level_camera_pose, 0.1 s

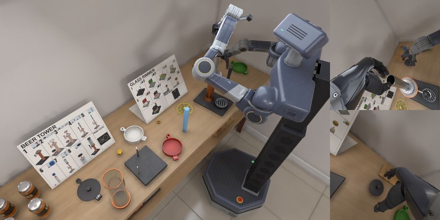R 411 1029 1327, 0 100 0, -71 0 71, 90, tips 15 -6 124, 24 99 126, 6 100 125, -10 40 66, -21 39 59. L 315 705 1128, 0 100 0, 13 0 -99, 20, tips 15 -29 124, 23 -64 125, 6 -64 125, -10 -40 66, -21 -39 59. Base. Camera 1196, 0 76 65, 100 0 0
R603757582500600500429500571090t500500500i500500500m500500500r500500500l500500500 L579676532500600500513500401020t500500500i500500500m500500500r500500500l500500500 B500500500

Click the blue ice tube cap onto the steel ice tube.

R604759589500600500432500573070t500512500i500491500m500488500 L579673532500600500513500401020
